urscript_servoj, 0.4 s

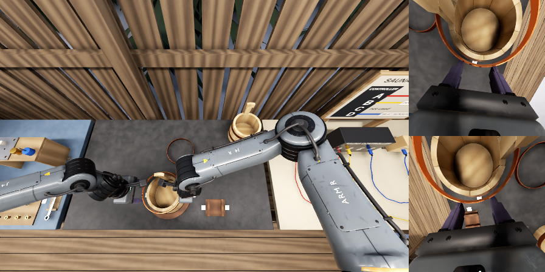R joints 79 0 -113 105 -60 -18 -79, 281 84 984, -1 17 -98, 100 0 -1, 60. L joints 82 70 -121 129 -51 -19 -130, 281 273 986, 0 -18 -98, -100 0 0, 61. Torso joints 678. Base. Head 0 66. Camera 219 0 1708, 41 0 -91, 0 -100 0
servoj([1.3767, 0.0068, -1.9718, 1.8351, -1.0488, -0.3208, -1.3767]) # right
rq_move(92) # right
servoj([1.4286, 1.2147, -2.1132, 2.2456, -0.8888, -0.3305, -2.2762]) # left
rq_move(91) # left
set_torso([0.678])
set_base([0.000, 0.000, 0.0000])
set_head([-0.0007, 1.1521])

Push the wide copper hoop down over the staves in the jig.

servoj([1.3454, 0.0037, -1.9903, 1.8040, -0.9953, -0.3461, -1.4177]) # right
rq_move(94) # right
servoj([1.3829, 1.1947, -2.1187, 2.2116, -0.8208, -0.3300, -2.3160]) # left
rq_move(92) # left
set_base([0.000, 0.000, -0.0001])
